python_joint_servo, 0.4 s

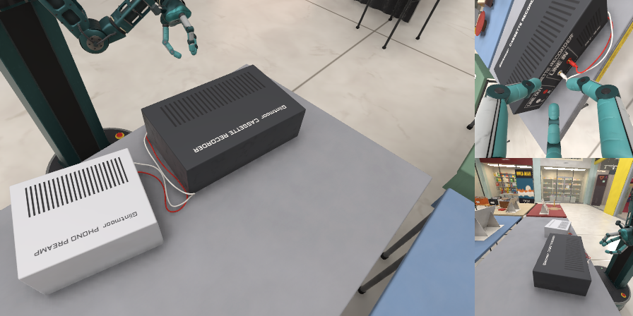R joints -62 17 109 -81 -84 -134, 450 246 988, 66 -29 -69, -69 12 -71, 46, tips 0 -31 152, 27 16 152, -27 16 152. Torso joints 655. Base. Camera 1076 -381 1563, -33 52 -79, 80 60 6
arm.servo_j([-1.088, 0.289, 1.908, -1.411, -1.471, -2.331])
arm.gripper.move(0.046)
arm.move_thumb(0.000, -0.031, 0.152)
arm.move_index(0.027, 0.016, 0.152)
arm.move_middle(-0.027, 0.016, 0.152)
torso.move(0.655)
base.move(0.000, 0.000, 0.000)

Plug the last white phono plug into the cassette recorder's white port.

arm.servo_j([-1.103, 0.297, 1.929, -1.424, -1.483, -2.356])
arm.move_thumb(0.000, -0.032, 0.152)
arm.move_index(0.027, 0.015, 0.152)
arm.move_middle(-0.027, 0.015, 0.152)
